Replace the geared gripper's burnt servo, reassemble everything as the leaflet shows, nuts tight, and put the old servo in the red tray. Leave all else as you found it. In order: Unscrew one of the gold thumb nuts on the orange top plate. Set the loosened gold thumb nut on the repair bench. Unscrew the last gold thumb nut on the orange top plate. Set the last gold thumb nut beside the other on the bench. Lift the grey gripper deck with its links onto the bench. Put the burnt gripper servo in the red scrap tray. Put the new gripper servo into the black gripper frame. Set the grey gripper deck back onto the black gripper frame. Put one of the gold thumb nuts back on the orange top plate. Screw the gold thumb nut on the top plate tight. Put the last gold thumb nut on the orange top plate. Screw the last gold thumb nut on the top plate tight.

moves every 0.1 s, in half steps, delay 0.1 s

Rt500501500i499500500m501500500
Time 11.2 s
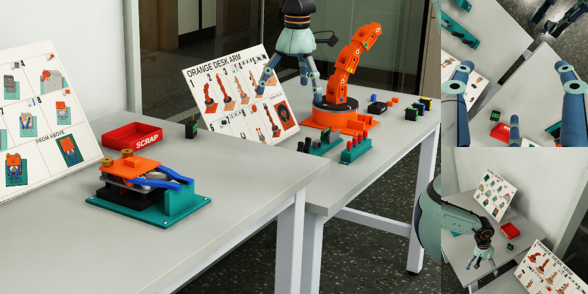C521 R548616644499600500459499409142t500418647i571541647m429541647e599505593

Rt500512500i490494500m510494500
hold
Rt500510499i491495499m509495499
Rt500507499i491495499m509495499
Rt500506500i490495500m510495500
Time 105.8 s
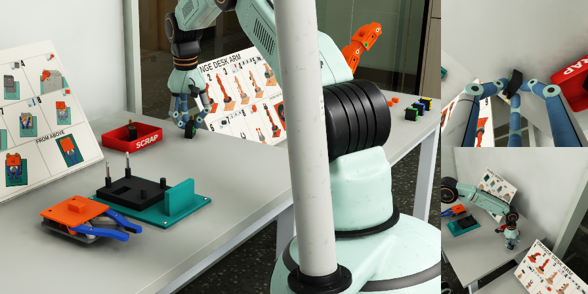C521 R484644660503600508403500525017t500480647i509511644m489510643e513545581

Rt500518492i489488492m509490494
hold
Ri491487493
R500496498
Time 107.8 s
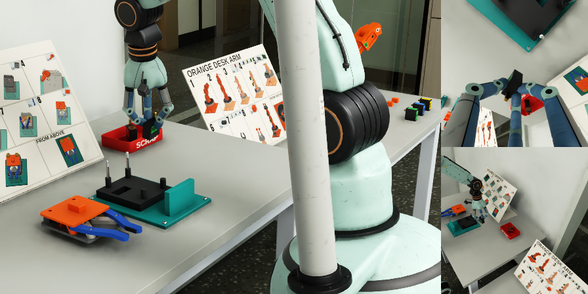C521 R463621593503599517411495546015t500479647i507510643m491509643e516508536

R469496401502510502500
R469504401502510502500
R468516405502508502500
R471532413502508500500t500520490i497484494m502487496
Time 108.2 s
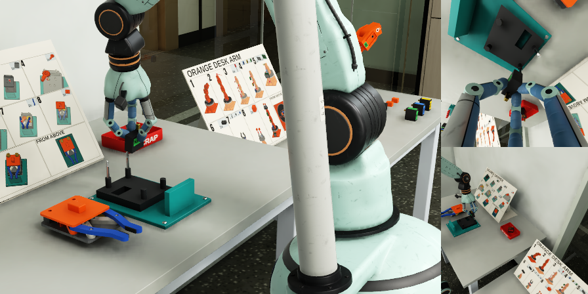C521 R457622571503598519415492552015t500479647i507510643m491509643e516506529

R480548437500508500500
R487558462500506502500
R494548485
R499532496
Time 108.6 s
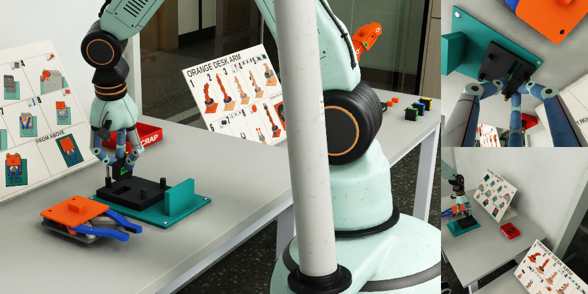C521 R453633561503598520417492555015t500479647i507509643m490509643e509509528

R500516500i498484495m501487496
hold
R500500500
hold
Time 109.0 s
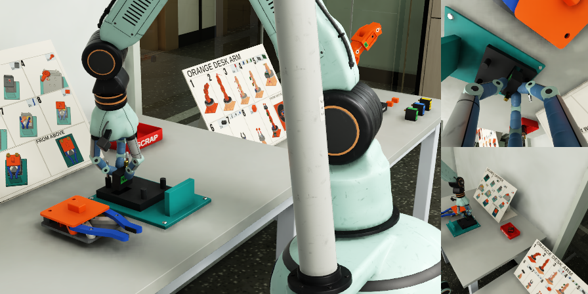C521 R454635561503598519417492555015t500479647i508509644m490509643e508510529

hold
hold
Ri499484495m500487497
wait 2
R498504500502500500500
R496508501504500501500
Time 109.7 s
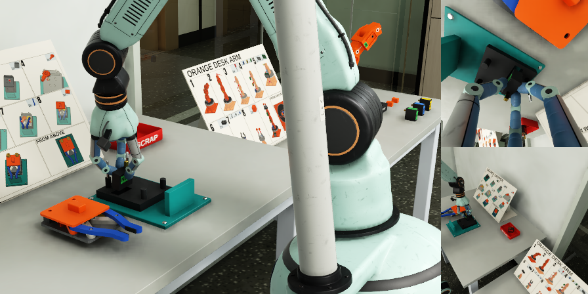C521 R453635561503598520417491555015t500479647i508509644m490509643e508510529

R496508501
R500508500
hold
R500504498
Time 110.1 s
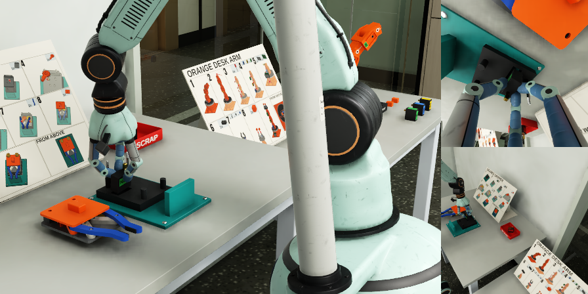C521 R453637562503598521417490555015t500479647i508509644m490509643e506511529

R501502496
R501502494
R501500494
R501500496500500498500
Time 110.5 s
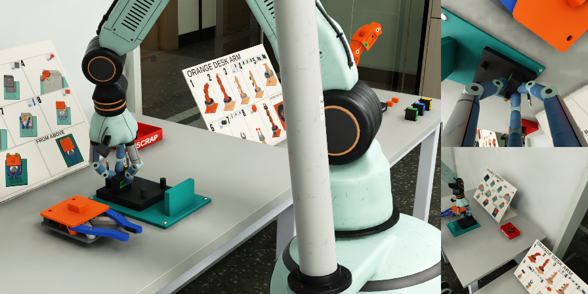C521 R453638561503598521417490555015t500479647i508509644m490509643e506511529

R500502500495500495500
R497506504489500494500
R497508506483498494500
R497506506483498494500
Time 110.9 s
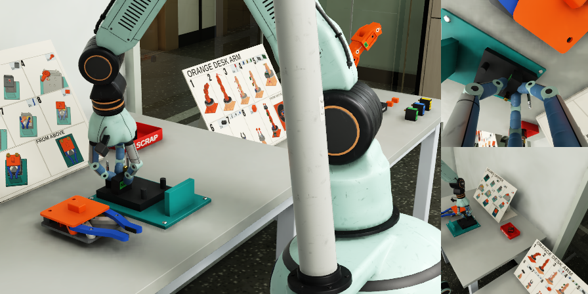C521 R453638561506599516417496555015t500479647i508509644m490509643e504512531

R500504502488500496500
R500502500
hold
hold
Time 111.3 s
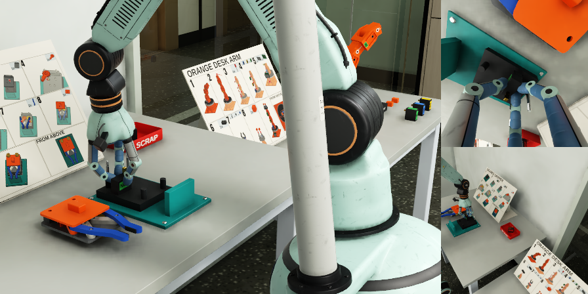C521 R453639562508599509417502555015t500479647i508509644m490509643e503514532

hold
R500506502493500495500t500521489m501487496
R497510506485498492500
R497512504489498494500
